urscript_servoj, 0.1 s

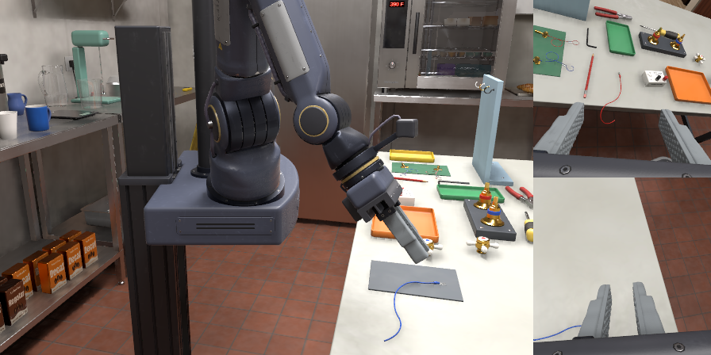R joints 67 2 11 137 145 15 -6, 309 -479 171, 57 -33 -75, -36 -92 14, 22. L joints 77 11 2 105 47 77 65, 298 474 252, 67 -48 -56, -39 -87 29, 76. Torso joints 574. Base. Camera 99 -1072 453, 0 96 -29, 100 0 0
servoj([1.1621, 0.0406, 0.1848, 2.3930, 2.5263, 0.2666, -0.1084]) # right
rq_move(205) # right
servoj([1.3516, 0.1865, 0.0420, 1.8288, 0.8212, 1.3430, 1.1265]) # left
rq_move(79) # left
set_torso([0.574])
set_base([0.000, 0.000, 0.0000])

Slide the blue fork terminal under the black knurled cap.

servoj([1.0234, 0.0929, 0.1207, 2.3589, 2.8644, 0.2016, -0.4063]) # right
rq_move(211) # right
servoj([1.3222, 0.2306, 0.0609, 1.7971, 0.7918, 1.3461, 1.1149]) # left
